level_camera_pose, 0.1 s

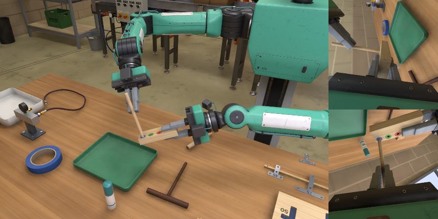R -93 393 600, 11 58 -81, 95 -29 -8, 9. L 5 472 586, -96 27 -3, 27 95 -13, 20. Camera 618, 0 55 83, 100 1 0
R477598400511558419595471492009 L501618397404527497527595487020

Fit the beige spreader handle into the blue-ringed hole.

R477598400511558419595471492000 L501618396404527496527595487001
